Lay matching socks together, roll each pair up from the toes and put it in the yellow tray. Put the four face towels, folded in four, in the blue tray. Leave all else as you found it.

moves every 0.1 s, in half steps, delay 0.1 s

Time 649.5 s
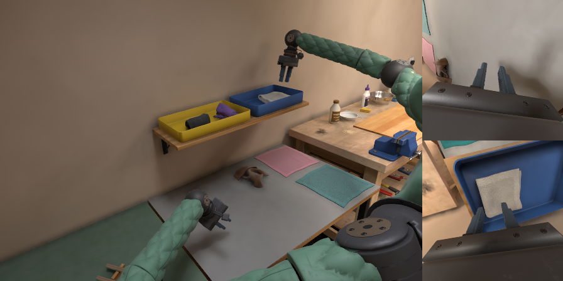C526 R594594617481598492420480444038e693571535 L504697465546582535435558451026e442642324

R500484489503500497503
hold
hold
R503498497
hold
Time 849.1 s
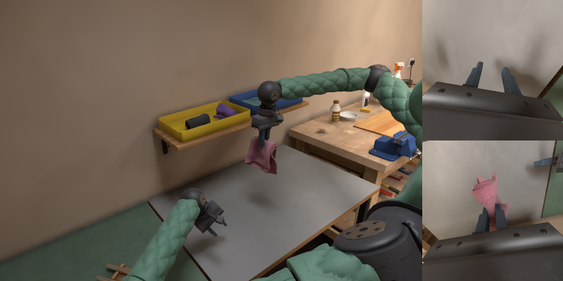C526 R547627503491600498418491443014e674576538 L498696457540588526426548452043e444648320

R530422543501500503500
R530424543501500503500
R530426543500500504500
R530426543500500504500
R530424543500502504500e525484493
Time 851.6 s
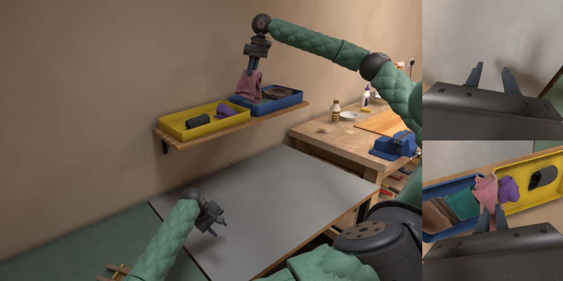C526 R543574573477597492420476444014e667564534 L498696456540588526426548452043e444648320

R480532528491498501500
R482530527491498501500
R498524521495500502500e469518502
R517518518496500505500e494516504
R530512517497500507500
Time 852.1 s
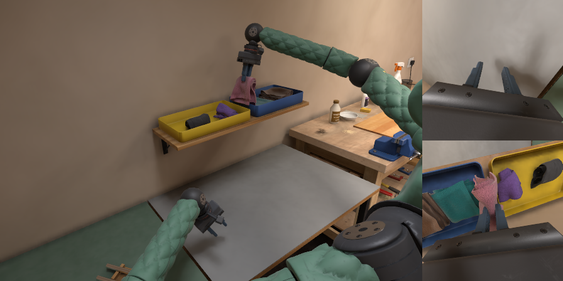C526 R538583581477596484421472445014e659569535 L498696457540588526426548452043e444648320

R531514515495500507500
R526516515496500505500
R524518516496500505500
R524516516495500507500
R528512516495500507500
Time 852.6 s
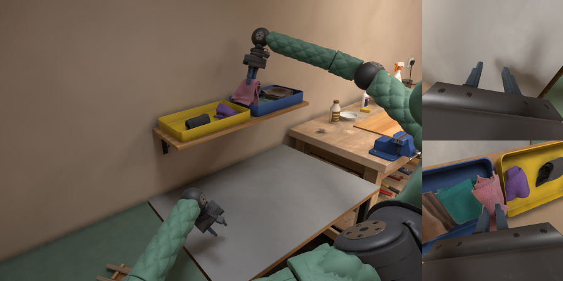C526 R544587585472594481423466446014e666574537 L498696457540588526426547452043e444648320

R532512517495500507500
R530514517495500507500
R530514517495500507500
R528512516497500507500
R518508509498500506500
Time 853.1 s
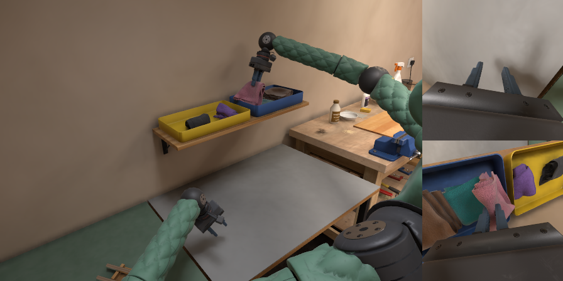C526 R551592590467592477425460448013e672579538 L498696457540588526426547452043e444648320

hold
R502496496500500500506
Re478496500
hold
hold
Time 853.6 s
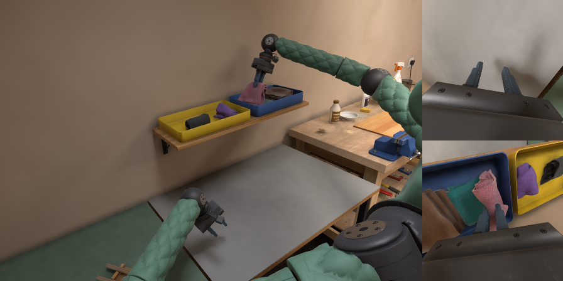C526 R553593591465591476426458448013e675581538 L498696457540588526426547452043e444648320

R504498500
hold
hold
hold
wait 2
R502496496
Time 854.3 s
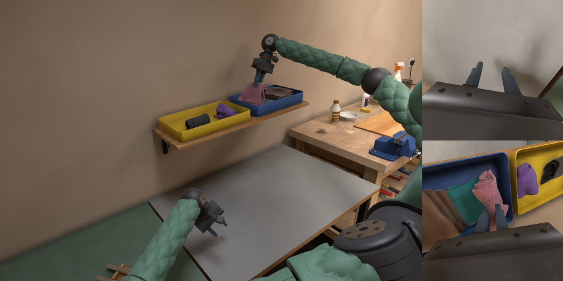C526 R553593591465591476426458448013e675580538 L498696457540588526426547452043e444648320

hold
hold
hold
R515508506498500504500
R526518515496500505500
R535524521495500507500
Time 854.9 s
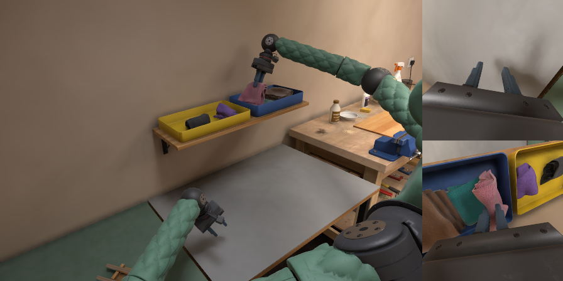C526 R553593591465590476426457448013e676581539 L498696457540588526426548452043e444648320

R531522519495500507500
R528524516495500507500
R521522511495500507500
R518522509495500507500
R518524509495500507500e499520502
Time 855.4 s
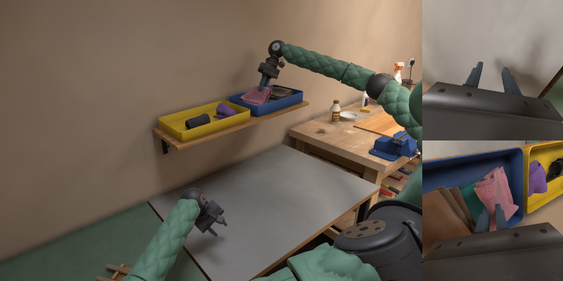C526 R560600596460587472428451450013e682587539 L498696457540588526426547452043e444648320

R514524508
R511520505498500506500
R506518500
R506518500498500504500
R504510500
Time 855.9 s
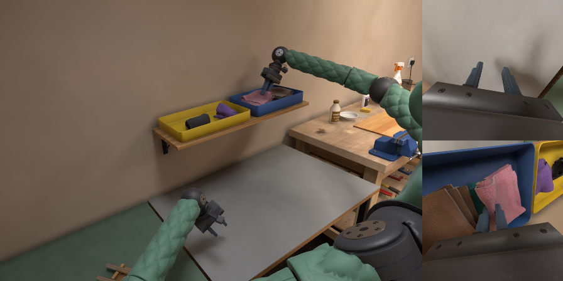C526 R563607598456584470431447452013e686591540 L498696457540588526426547452043e444648320

hold
hold
hold
R504496500499500502510
R508496501497500503508
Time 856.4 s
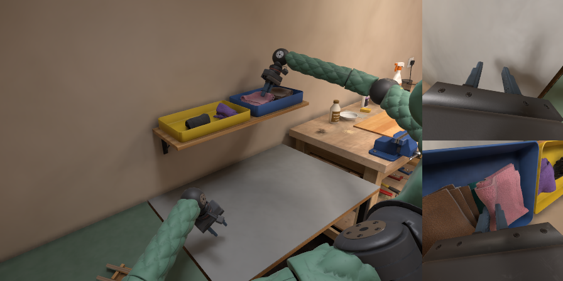C526 R564609598455584469431446452013e686593540 L498696457540588526426547452043e444648320

R506496500
R499492497499500502513
R496490494
R496490494501500498515
R496490494
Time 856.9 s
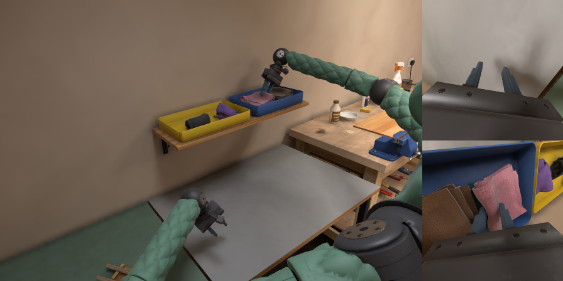C526 R564608598454583468432444452036e687593540 L498696457540588526426547452043e444648320

R496490494503500499500
R503488497503500497500
R510486502505500493500
R513484505506500491500
R513484505506500491500
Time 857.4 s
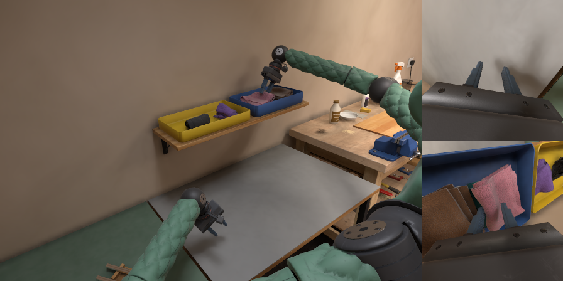C526 R564605599458586471430448451036e685591540 L498696457540588526426547452043e444648320

R513484505506500491500
R513484505506500491500
R513480505508500490500
R517476507509500489500
R516472509510500487500
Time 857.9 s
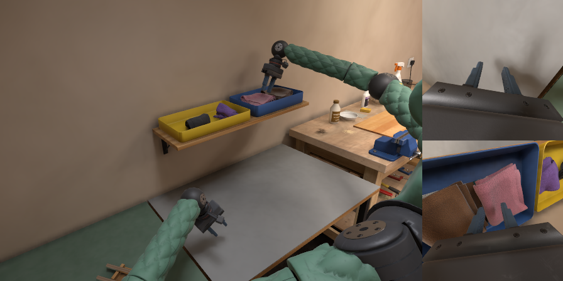C526 R567601601465590476426457448036e684587539 L498696457540588526426547452043e444648320

R517470505510500487509e472470495
R515460484516502487500
R515450463522504489508
R514444450524502488500
R514444450522502489508
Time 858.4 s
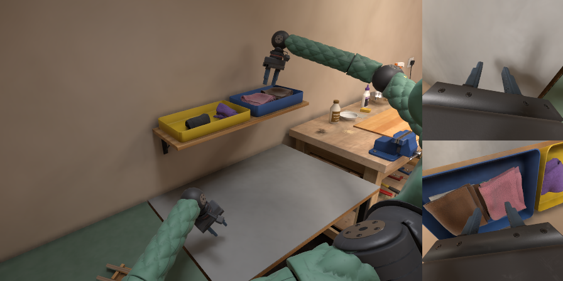C526 R571592597475596489421473445052e686578537 L498696457540588526426547452043e444648320

R512442449522502489500
R512450455520504489500e503462488
R508466471514502493500e494474493
R503484486
hold
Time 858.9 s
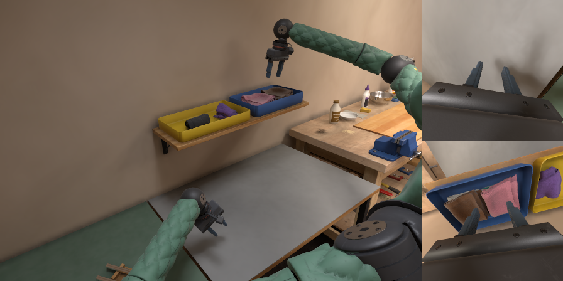C526 R573581587483598506418490443060e691569534 L498696456540588526426548452043e444648320

hold
hold
hold
R503488467503496503505 L501484492498500506504
R504482437509492506510 L502472486494500509508
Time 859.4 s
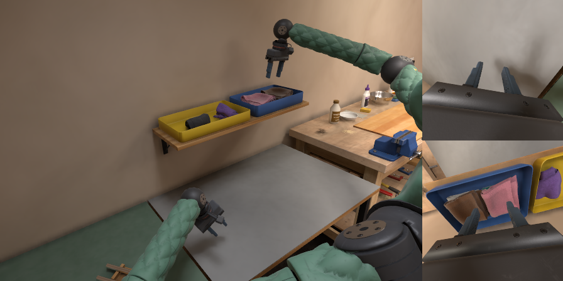C526 R573581586483598506418489443060e691569534 L498696457539588526426547452043e444648320

R506478422510490508500 L502466484494500510500
R506478421510488508505e523502496 L502466484494500510505
R504478422508488507500e519498495 L500466485494500510500
R502480425508490507505e517498496 L500468485494500510504
R502480425508490507500e514500497 L500470485494500510500
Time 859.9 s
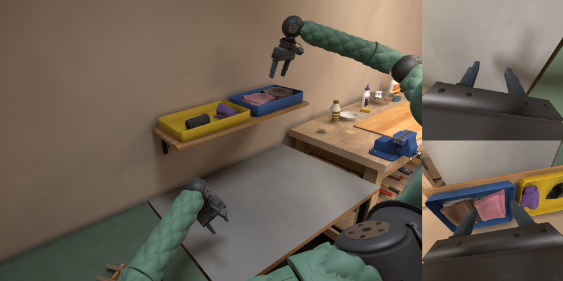C526 R573576567476596512425490435081e701568532 L498688453531593521422537450060e443644321

R501480423508488507500e514500497 L500466485494500510507
R502486421507488509500e514504497 L502462484492500510500
R498492419507488509500e513506499 L504460484492498510507
R499496424507490509500e509506499 L503460486494496510500
R497496421507488509500e509506499 L502458486494496510506
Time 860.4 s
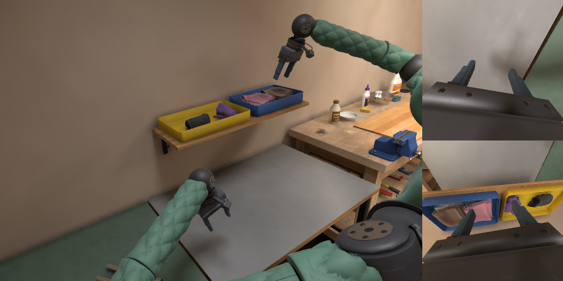C526 R572573547467593517433490427080e707568530 L498679449522596515420527447074e441640323

R497496421507488509500e509506499 L502460484492498510500
R496496425507490509500 L503462486492498510500
R499498454504494506500 L503476493495498507500
R501498481 L502488496
hold
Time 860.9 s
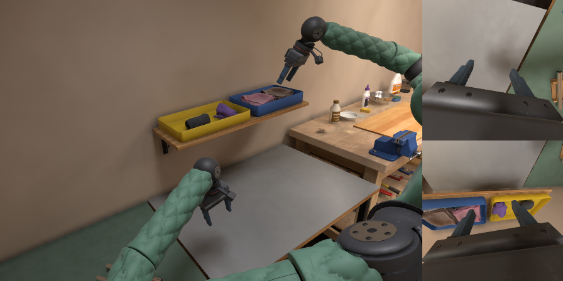C526 R571573530459589519440490421080e711568529 L498671446514598510419518444080e440636326

hold
L503498499
hold
hold
hold
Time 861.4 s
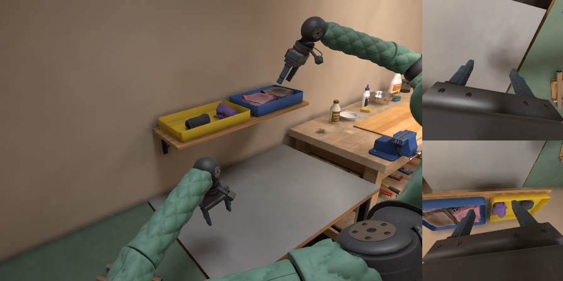C526 R571573530459589519440489421080e711568529 L498671446514598510419518444080e440636326

hold
hold
hold
hold
hold
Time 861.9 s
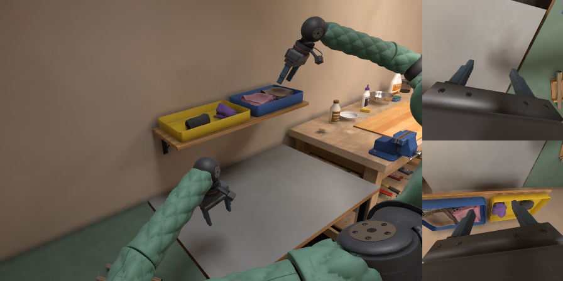C526 R571573530459589519440489421080e711568529 L498671446514598510419518444080e440636326

done
